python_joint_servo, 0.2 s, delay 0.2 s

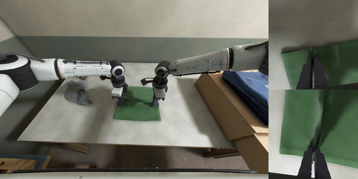R joints 101 24 -124 92 -75 63 -29, 461 -129 835, -7 0 -100, 100 -3 -7, 7. L joints 88 21 -105 86 93 -76 147, 467 82 835, -7 0 -100, 99 -12 -7, 5. Torso joints 366. Base. Head 0 49. Camera 148 0 1332, 66 0 -75, 0 -100 0
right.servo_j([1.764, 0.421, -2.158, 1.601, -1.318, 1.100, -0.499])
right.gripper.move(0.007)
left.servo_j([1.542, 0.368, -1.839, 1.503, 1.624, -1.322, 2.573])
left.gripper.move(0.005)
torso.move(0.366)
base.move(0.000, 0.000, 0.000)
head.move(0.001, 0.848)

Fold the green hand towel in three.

right.servo_j([1.710, 0.368, -2.097, 1.378, -1.157, 1.266, -0.686])
left.servo_j([1.523, 0.286, -1.795, 1.268, 1.762, -1.456, 2.404])
left.gripper.move(0.000)
